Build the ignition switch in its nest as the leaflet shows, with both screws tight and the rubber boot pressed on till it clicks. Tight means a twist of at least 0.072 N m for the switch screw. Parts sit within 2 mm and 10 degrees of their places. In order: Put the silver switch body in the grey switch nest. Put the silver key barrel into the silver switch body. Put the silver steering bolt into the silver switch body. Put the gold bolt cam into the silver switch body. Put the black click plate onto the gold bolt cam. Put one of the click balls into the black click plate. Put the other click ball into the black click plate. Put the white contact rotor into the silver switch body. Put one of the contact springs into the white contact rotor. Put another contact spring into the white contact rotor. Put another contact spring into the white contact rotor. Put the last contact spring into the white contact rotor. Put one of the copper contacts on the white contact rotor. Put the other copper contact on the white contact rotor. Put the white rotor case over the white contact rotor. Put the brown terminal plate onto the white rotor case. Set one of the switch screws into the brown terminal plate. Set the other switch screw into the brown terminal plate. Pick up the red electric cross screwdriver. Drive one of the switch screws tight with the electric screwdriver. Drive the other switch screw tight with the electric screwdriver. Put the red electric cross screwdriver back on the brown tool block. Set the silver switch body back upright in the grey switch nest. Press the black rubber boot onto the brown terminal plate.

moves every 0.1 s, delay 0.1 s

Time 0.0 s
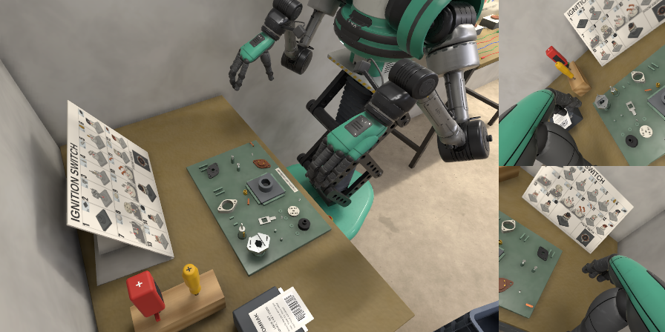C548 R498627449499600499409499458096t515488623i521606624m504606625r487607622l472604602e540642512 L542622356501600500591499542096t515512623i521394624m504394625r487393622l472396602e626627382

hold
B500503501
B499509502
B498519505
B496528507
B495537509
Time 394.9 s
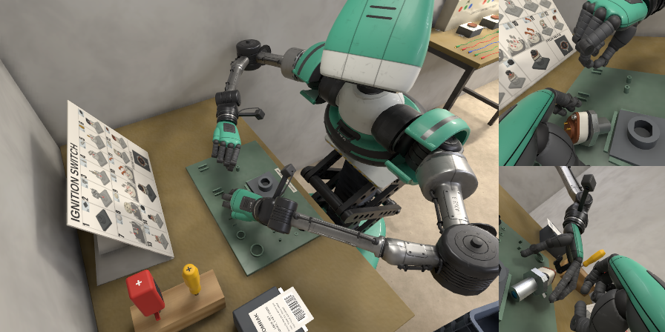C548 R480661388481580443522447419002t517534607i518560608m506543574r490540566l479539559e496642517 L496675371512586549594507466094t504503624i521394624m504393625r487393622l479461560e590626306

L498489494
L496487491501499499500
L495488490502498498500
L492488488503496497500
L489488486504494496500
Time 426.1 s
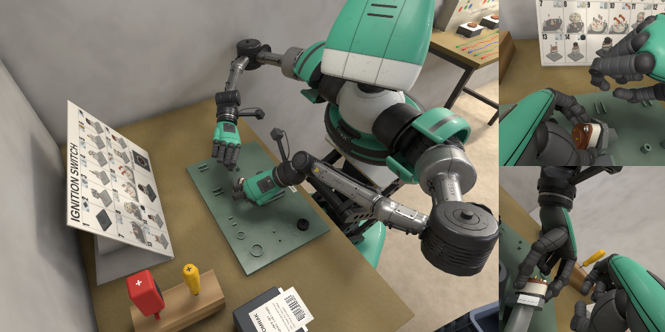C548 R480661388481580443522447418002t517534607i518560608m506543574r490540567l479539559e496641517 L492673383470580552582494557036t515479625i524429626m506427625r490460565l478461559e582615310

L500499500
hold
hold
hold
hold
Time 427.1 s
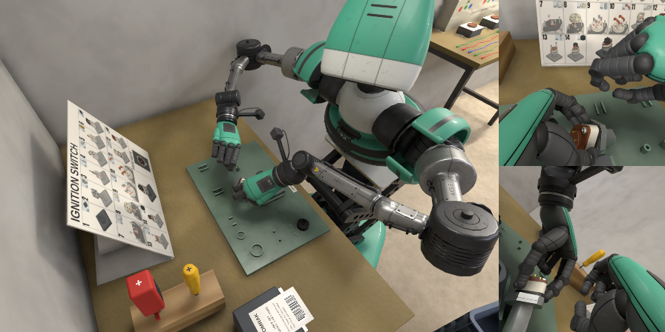C548 R480661388481580443522447419002t517534607i519560608m506543574r491540567l479539559e496641517 L492673383470580552582494557036t515479625i524429626m506427625r490460566l478461559e582614310

hold
hold
hold
hold
hold
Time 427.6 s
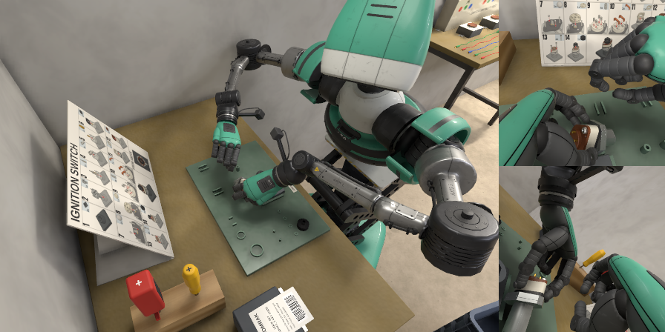C548 R480661388481580443522447419002t517534607i519560608m506543573r491540567l478539559e496641517 L492673383470580552582494557036t515479625i524429626m506427625r491460566l478461559e582614310

hold
hold
hold
hold
hold
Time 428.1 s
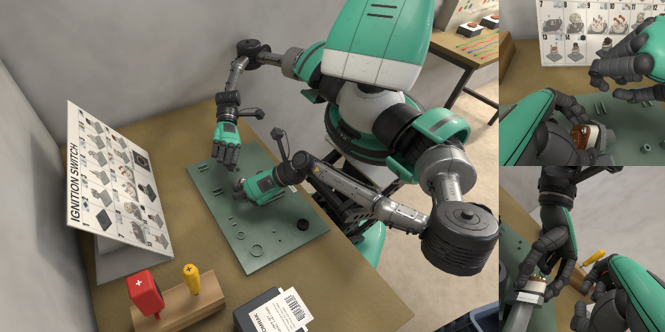C548 R480661388481580443522447419002t517534607i519561608m506543573r491540567l478539559e496641517 L492673383470580552582494557036t515479625i524429626m506427625r490460566l478461559e582614310

hold
hold
hold
hold
hold
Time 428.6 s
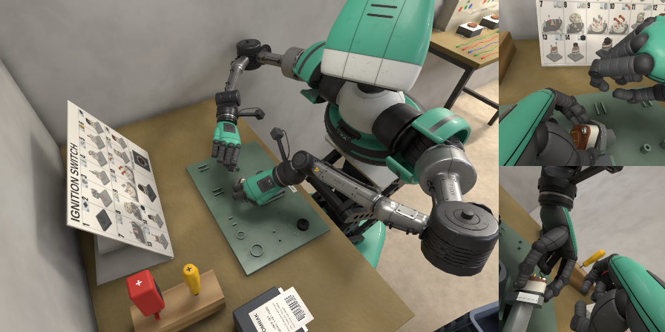C548 R480661388481580443522447419002t517534607i519561608m506543573r491540567l478539559e496641517 L492673383470580552582494557036t515479625i524429626m506427625r491460566l478461559e582614310

hold
hold
hold
hold
hold
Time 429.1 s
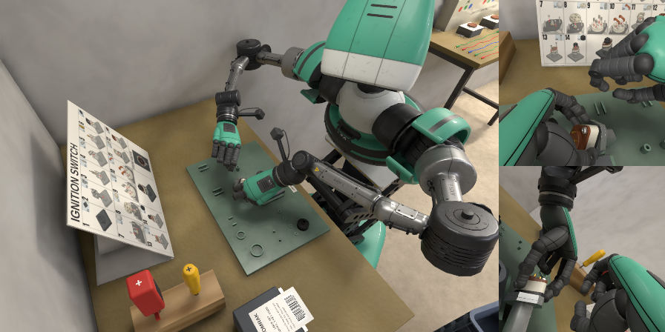C548 R480661388481580443522447419002t517534607i519561608m506543573r491540567l478539559e496641517 L492673383470580552582494557036t515479625i524429626m506427625r491460566l478461559e582614310

R501500500501502499500t500498499i499502499
R501501501503504497500t500497499 Lt500499500i500499500m500501500
R502503501505507495500 Lt500501500i500497500m500499500l501500501
R502504502506510493500 Lt500503500i500496500m500497500
R502505502507512491500
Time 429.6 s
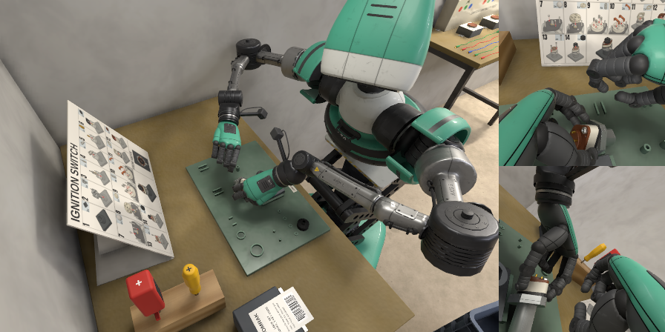C548 R480662388481584449512450414006t517532606i518563608m506543574r490540567l479539559e495640517 L492673383470580552582494557039t515480625i524426626m506426625r490460566l479461559e582614310

R502505502507513490500 Lr500500501
R502505502507513490500
R502505503507514489500
R502505503506514489500
R502506502505514488500
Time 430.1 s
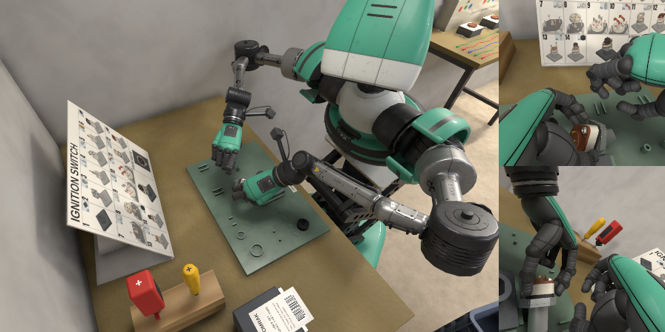C548 R482665390488592463482461410006t517531606i518563608m506543574r490540566l479539559e493641514 L492673383470580552582494557042t515482625i524425626m506424625r490460566l479461560e582614310

R502506502504514488500
R502506503504514488500
R502506503504513488500
R502507503503513487500
R502507503502513487500 L501501499500499500500
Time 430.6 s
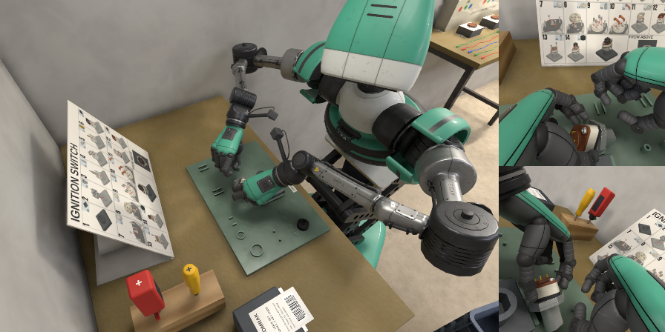C548 R483669392501595470454474415006t517531606i518563608m506543574r490540566l479539559e492642511 L492673383470580552582494557042t515482625i524425626m506424625r490460566l479461560e582614310

R502507504501514487500 L502503498500498499500
R502506504501514487500 L503504497500497499500
R502506504500513487500 L503504497501496499500
R501507504499513487500 L503505497501496499500
R501507505498513487500 L503505497500496499500
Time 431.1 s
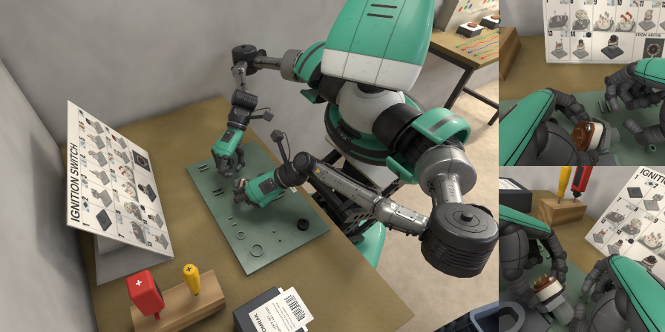C548 R484672394516593468431488429006t517531606i518563608m506543574r490540566l479539559e492644511 L493675382468580551579492561042t515482625i524425626m506424625r490460566l479461560e583616310

R502507504498513488500 L503504498500497499500
R502506504498512489500 L502504498500496499500
R501504502498510491500 L502504497501496499500
R500503502498507493500e501497503 L503505497500496499500
R501505501499504497500 L503504497500497499500
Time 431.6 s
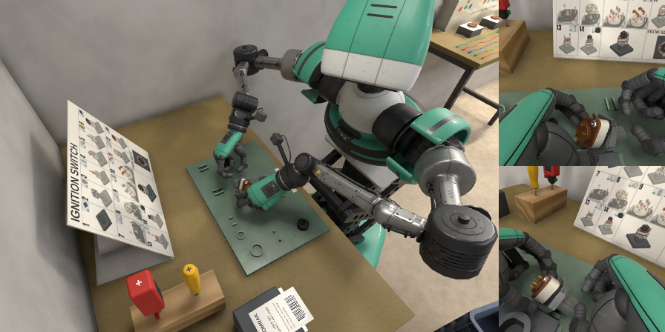C548 R485675395525589461418498443006t517531606i518563608m506543574r490540566l479539559e493645513 L494677380466580549575491566043t515482625i524425626m506424625r490460566l479461560e582617309

R501508502 L503504498500497499500e499500500
R502507501500500500500 Le500498500
hold
L500499500
hold
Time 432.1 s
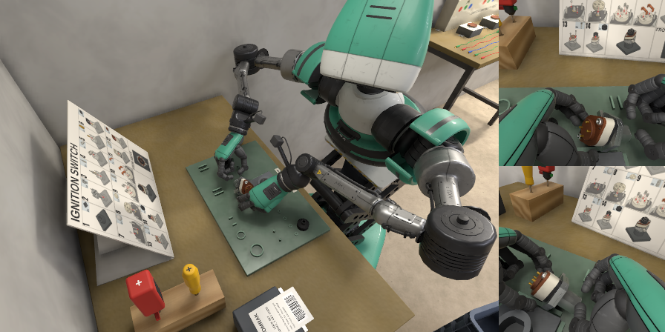C548 R486677395526588460417499444006t517531606i518563608m506543574r490540566l479539559e494644514 L495679380466581548572490568042t515482625i524425626m506424625r490460566l479461560e582617309

hold
R500502499 L500500500t500493500i500506500m500505500
R501503498
R502505498 Lm500505500
R502505498 Lt500495499i499502500r500500499
R501505498 Lt500499500m500502500
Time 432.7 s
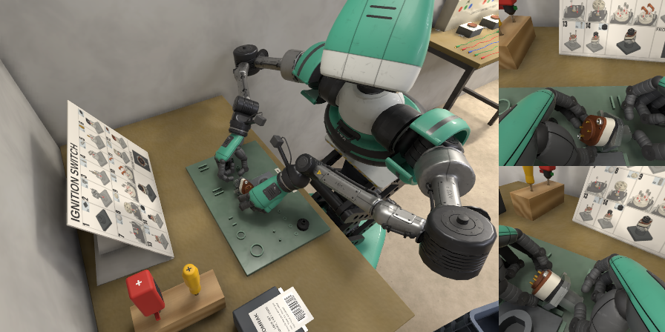C548 R486679394526588460417499444006t517531606i518563608m506543574r490540567l479539559e493645513 L495679379466581548572490568030t515476625i524430626m506430625r490460567l479461560e582617309

R501504498
Lt500501500
Lr500500501
hold
R500500500
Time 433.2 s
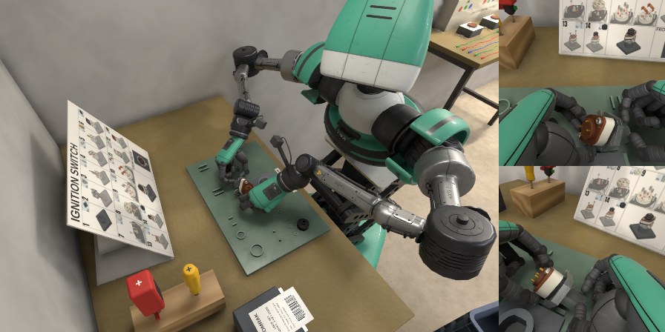C548 R486680394526588460417499444006t517531606i518563608m506543574r490540567l479539559e493646512 L495679380466581548572490568029t515475625i523431626m506431625r491460566l479461560e582617309

hold
hold
hold
hold
hold
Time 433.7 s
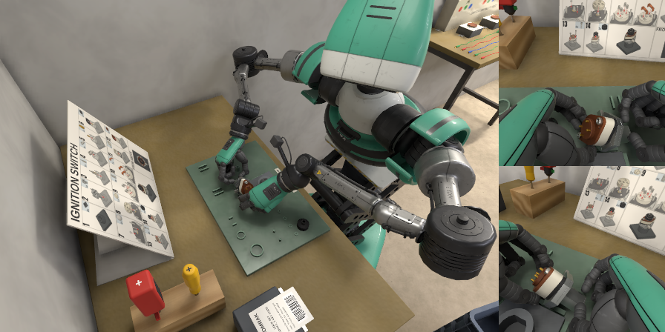C548 R486681394526588460417499444006t517531606i518563608m506543574r490540567l479539559e493646512 L495679380466581548572490568029t515475625i523431626m506431625r491460567l479461560e582617309

hold
hold
hold
hold
hold
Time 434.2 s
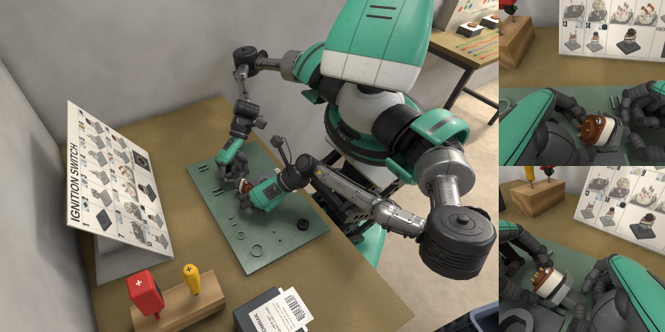C548 R486681394526588460417499444006t517531606i518563608m506543574r490540567l479539559e493646512 L495679380466581548572490568029t515475625i523431626m506431625r491460567l479461560e582617309

hold
hold
hold
hold
hold
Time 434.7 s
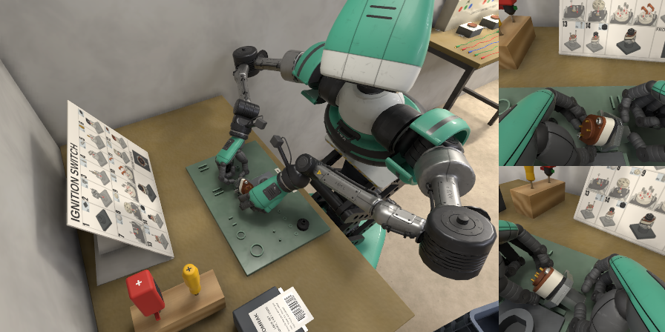C548 R486681394526588460417499444006t517531606i518563608m506543574r490540567l479539559e493646512 L495679380466581548572490568029t515475625i523431626m506431625r491460567l479461560e582617309

hold
hold
hold
hold
hold
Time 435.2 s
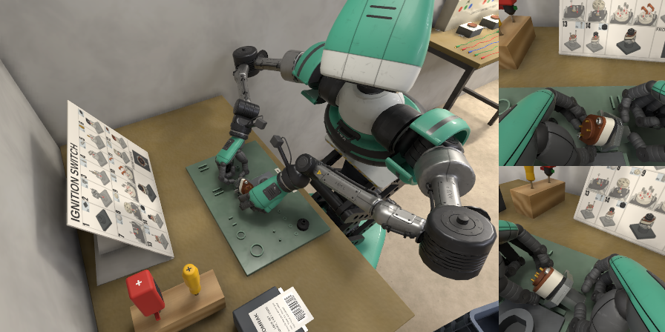C548 R486681394526588460417499444006t517531606i518563608m506543574r490540567l479539559e493646512 L495679380466581548572490568029t515475625i523431626m506431625r491460567l479461560e582617309

hold
R500500500499500499500t500501501i500499500 L500498501
R500500501t500501500i500498499r500500499 L500496502499500500500
Rt501504499i501496498m500501498r500500497l500501498 L499495502498500499500
R500500502499500499500t500500499i499499499m500501501r499500500l500501500 L499495502
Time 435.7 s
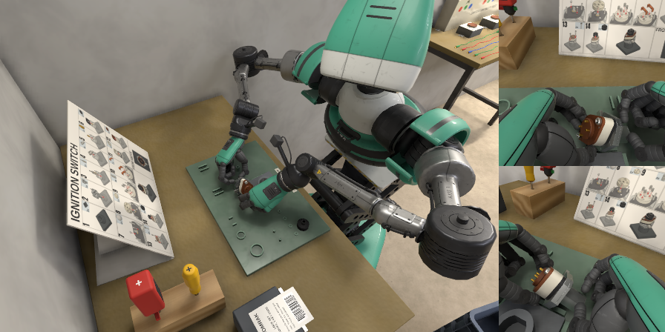C548 R486681394527587459417499444005t517532606i518562608m506543573r491540566l479539559e494646513 L495678380466581547572491569030t515476625i523431626m506431625r491460567l479461560e581616310

R499501502t500502499i500498499m501500500r499500499l500501500 L499496502499500499500
R499501502499500499500t500499501i499500501m500500502r500500501l501500501 L499495502498500499500
R499500501t500501500i500499500m500500501 L499495502
R499499501498500500500t500499501i500501501 L498495502499500499500
R499500502 L498496502499500499500
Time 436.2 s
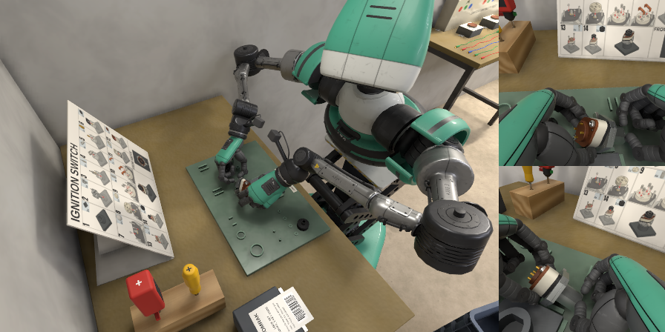C548 R486681395528586458417500444003t518534606i518561608m506543574r490540566l479539559e494646514 L495677381467583545572491569032t514477625i523429626m506431626r491460567l479461560e580615311

R500500502499500499500 L499496502498500499500
R500500502499500499500 L499496503498500499500
R499500501499500499500 L499496503
L499497502
hold
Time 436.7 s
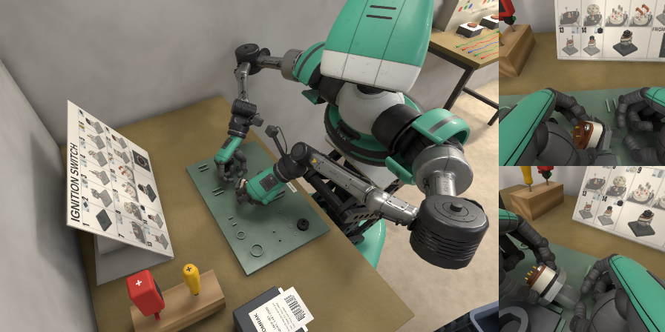C548 R485681395529585456417499444004t517533606i518561608m507543574r490540566l479539559e495645516 L494675382469584543572491569035t514479625i524429626m506429626r491460567l479461560e578613312

hold
hold
hold
hold
hold
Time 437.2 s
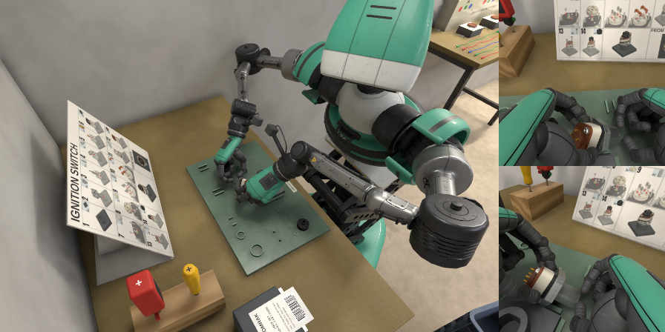C548 R485681395529585456417499444004t517533606i518561608m507543574r490540566l479539559e495645516 L494674382469584544572491569034t516479625i524430626m506429626r491460567l479461560e578613312

hold
hold
hold
hold
hold
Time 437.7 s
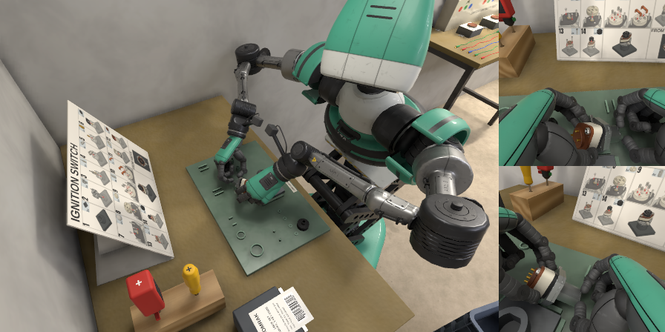C548 R485681395529585456417499444004t517533606i518561608m507543574r490540566l479539559e495645516 L494674382469584544572491569034t516479625i523430626m506429626r491460567l479461560e578613312

hold
hold
hold
R500499501 Lt499499499i500498499m500498499
R499498502 Lt499503499i500494499m500494499
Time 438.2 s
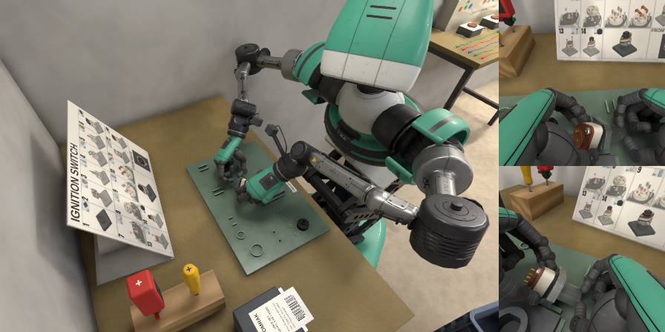C548 R485681395529585456417499444004t517533606i518562608m507543574r490540566l479539559e495645516 L494674382469584543572491569035t515479625i524429626m506429626r491460567l479461560e578613312

R499497502 Li500494500
R499496501
hold
hold
hold
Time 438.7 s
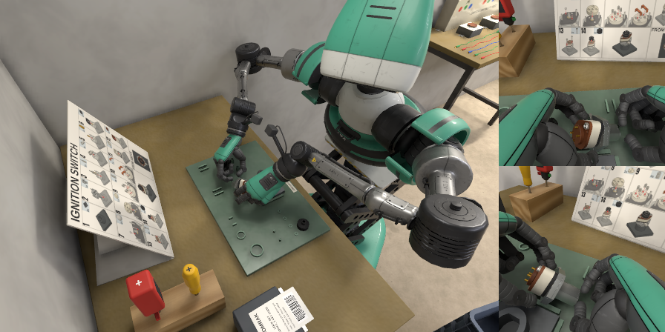C548 R485680396529585456417500444004t517533606i518561608m506543574r490540566l479539559e496645516 L494675382469584543572491569045t515483624i524423626m506423625r491460567l479461560e578613312

R500499498501499500500 L501501499500498499500
R500498496501497501500 L502503498501496499500
R500497494502495502500 L502504498502494498500e497498502
R499498494502494502500 L503504497503493498500
R499498495502495502500 L503504497503493498500
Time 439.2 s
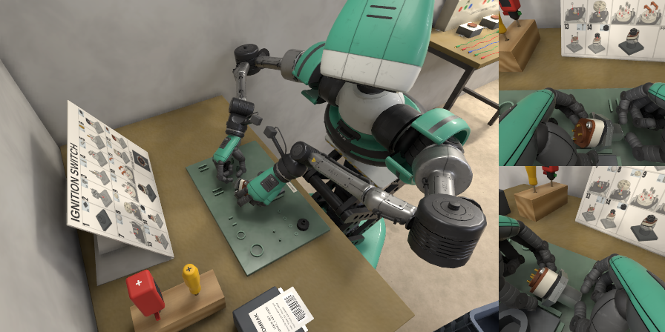C548 R485679394530587460420499439004t517533606i518561608m506543574r490540566l479539559e494645514 L494676381467584543566488574045t515483624i524423626m506423625r491460567l479461560e577612313

R500499496502496501500 L503505497503493498500
R500499497 L503504497503493499500
R501500498 L503504498503493499500
R501501499 L503504498502493499500
R501502499 L502503498502494499500
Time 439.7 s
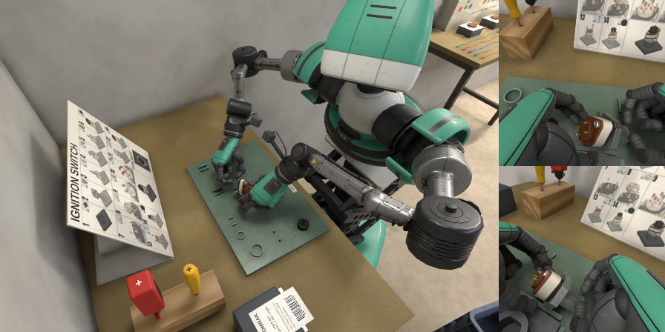C548 R485679393530588462423500437004t517533606i518561608m506543574r490540566l479539559e493646512 L496678380464583543556483581045t515483624i524423626m506423625r491460567l479461560e576614313

R501503499 L502502499
R501503499 L501501499
R501501499500500501500
hold
hold
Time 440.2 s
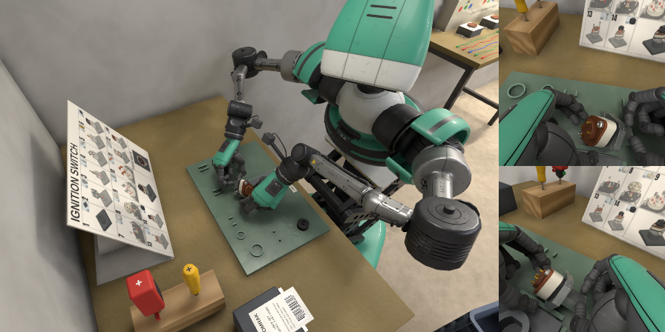C548 R485680392530588462423499437004t517533606i518561608m506543574r490540566l479539559e492646511 L496679379463582543554481582045t515483624i524423626m506423625r491460567l479461560e576615313

hold
Ri500499500 L500500501
Rt500503499i500497499m500500499r500500499 L499501501
Rt500502500i500498500m499500500r499500500
Ri500499499
Rt500502499i500497499m500500498r500501499l500500499
Rt500501500i500499500m500500501r500500501l500500501
Rt500500499i500498499m501500500r501500500l500499500
Rt500500501i500499501m500500501r500500501l500500501
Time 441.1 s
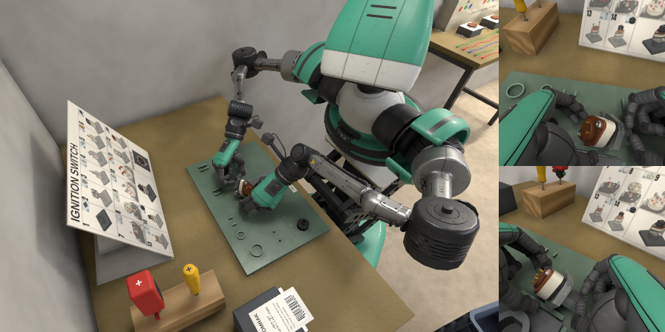C548 R485680392530588462423499437000t518536606i518558607m506543574r490540566l479539560e492646511 L496679379463582543554481582045t515483624i524423626m506423625r491460567l479461560e576615313

Rt500499500i500499500
Rt500503499i500497499m500500498r500500498l500500498 Lt500494500i500505500m500505500
Rt500500499i500499500m500500501r500500499l501500500
Rt500502499i500498499m500501500r500500499l500500499 Li500505500m500505500
Rt500500501i500501501m500501502r500500501l500500501 Lt500496500i500506500m500505500
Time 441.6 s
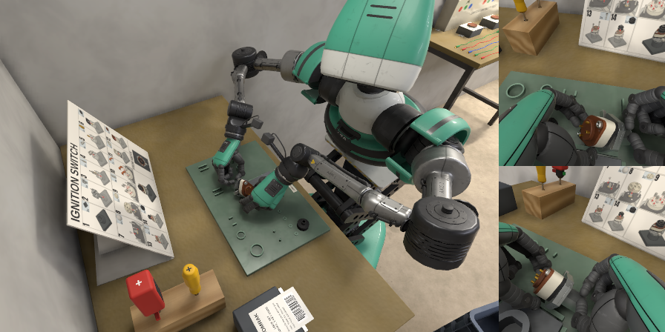C548 R485680392530588462423499437000t517537605i519556607m506543573r490540565l479539559e492646511 L496679379463582543554481582035t515478624i524428626m506428625r491460567l479461560e576615313

Lt500497500i500506500m500505500
Rm500500501 Lt500497500i500506500m500505500
Lt500496500i500506500m500505500
Lt500496500i500506500m500505500
Lt500495500i500507499m500505500
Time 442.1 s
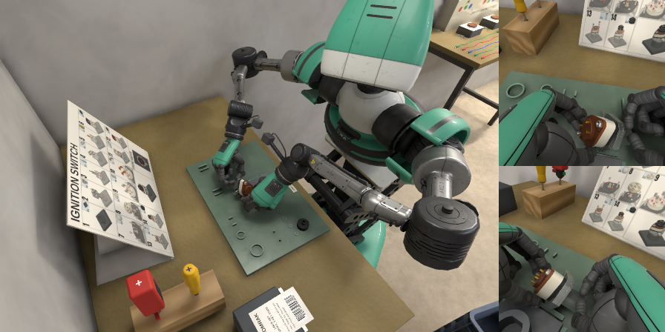C548 R485680392530588462423499437000t518537606i519557608m507544574r490540566l478539560e492646511 L496679379463582543554481582026t514476625i524435626m506435625r491460567l478461560e576615313

Ri499501500 Lt501494500i500508499m500505500
Lt501493500i500509499m500505500
Lt501492499i499509499m500505500
Lt501490499i499511499m500506500
Lt501489499i498512498m500506499
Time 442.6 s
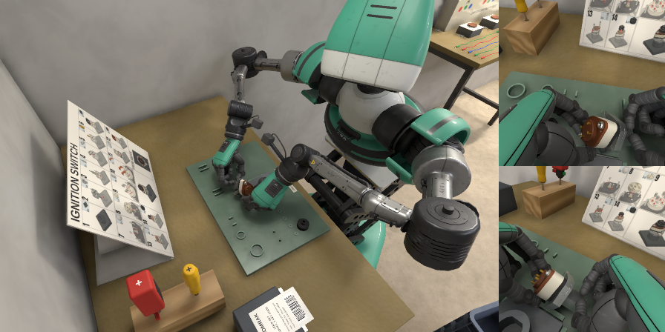C548 R485680392530588462423499437000t518537606i519557608m507544575r490540566l478539560e492646511 L496679379463582543554481582022t514476626i525437627m506440626r491460567l478461560e576615313

Ri498501500 Li498513498m500507499
Ri498501501 Lt501487498m500508498
Lt502485498i498512497
hold
hold
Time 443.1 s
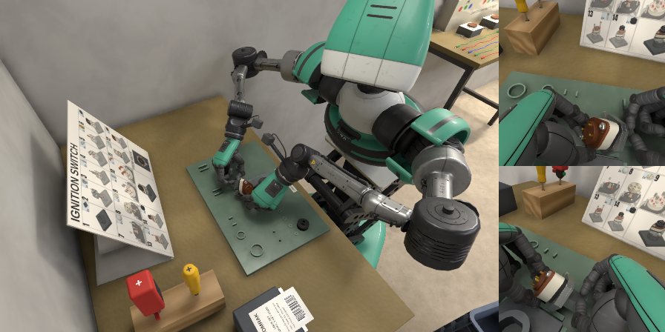C548 R485680392530588462423499437000t517537606i519557608m507544574r490540566l478539560e492646511 L496679379463582543554481582019t513476626i526440628m507445627r491460567l478461560e576615313

Lt502484498
hold
Lt503484498
Lt503483498
Lt504486497i497511497m500504498
Lt504481495i497513496m499507497r499500498l501500499
Lt505477494i496515495m499509496r499500497l501500497
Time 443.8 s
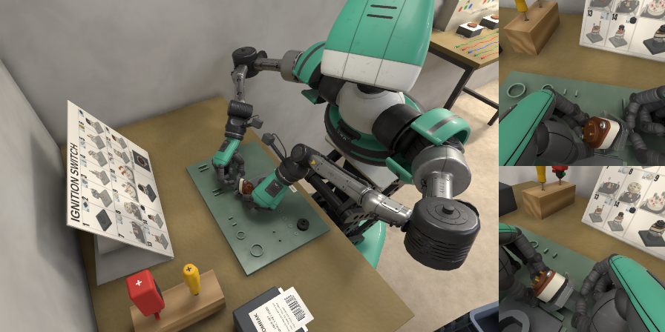C548 R485680392530588462423499437000t518537606i518558608m507544574r490540566l478539560e493646511 L496679379463582543554481582015t511473626i526440628m507445626r490460566l478461559e576615313

Lt505476494i496515495m499509496
Ri498500501 Lr500500497l501499497
Lr500500497
Lr500500497l501499498
Lr500500497l501499498
Lr500500497l501499498
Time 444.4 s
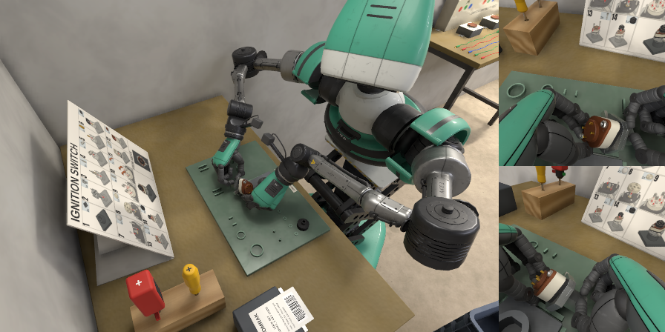C548 R485680392530588462423499437000t517537606i518558608m507544574r490540566l478539560e492646511 L496679379463582543554481582012t511470626i526440628m506446626r490460561l478460555e576615313

R500501501500499499500 L499498502500500499500r500500497l500499498
L499496502499500499500l500499498
R499501501499500499500 L499495502499500499500r499499498l500499498
R499501501 L498495502499501499500
R500502501499500499500 L498495502499501498500
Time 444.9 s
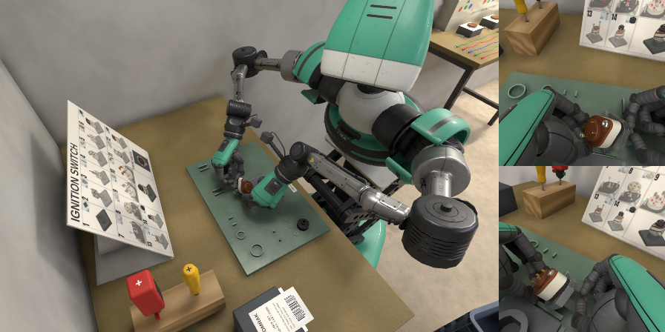C548 R484680393531587462423499436000t517537606i518557608m508544574r490540566l478539560e493646512 L496678380464583542553481582010t511469626i526440628m506447626r490460557l477458552e575614313

R500502501499500499500 L498496502498500498500r500498499
R500502501499500499500 L498496502
R500502501499500499500 L499495503499500499500
R499502501499500499500 L499495503499501499500e497493504
R500502501499500499500 L498496502498501499500r499498499
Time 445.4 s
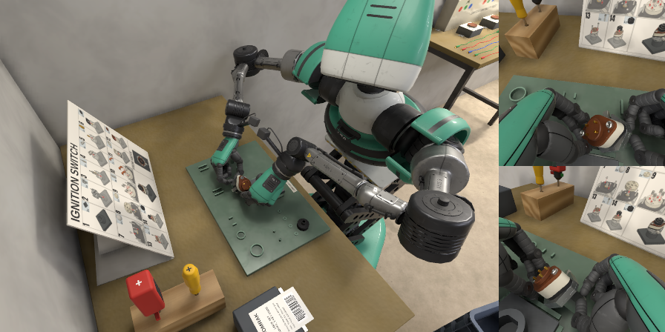C548 R484680393532586460423499437000t517537606i519557607m508543574r490540566l478539560e494646514 L495677380466585540553482583006t511466625i526440628m506450624r491459557l477458551e573612315

R500502500499500499500 L498496502498500499500
R500502500 L498496502499500499500
R500503500499499499500 L498496502499500499500
L499497502499500498500
R501502500
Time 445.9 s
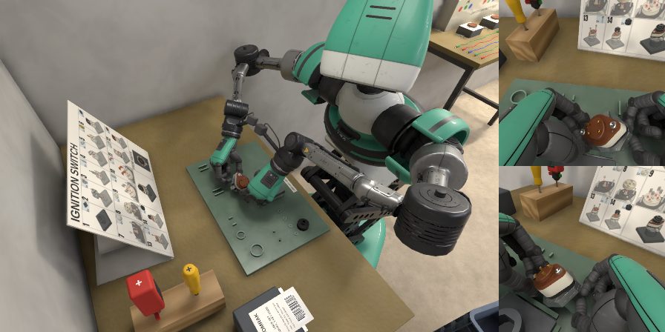C548 R483681394533585458423499436000t517537606i519556607m508543574r490540566l478539560e495646515 L494675381468587537553483583004t512465625i526440628m506451624r490458556l476458551e571610317

Ri498502502
L500499500
Ri498502503
Rt500499501
hold
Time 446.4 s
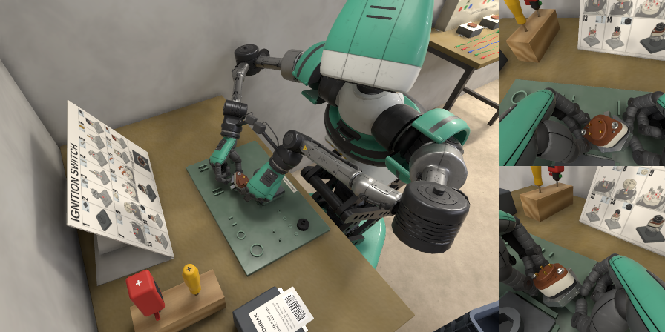C548 R483681394533585458423499436000t517537606i519556607m508543574r490540566l478539560e495646515 L494675381469588537552483584004t512464625i526440628m506451624r490458556l476458551e571610317

Ri498503503
R502502498500500499500
R501502499 L499498501499501500500
R501502500499500499500 L498497502
R501503500i497503503 L498496503498500499500
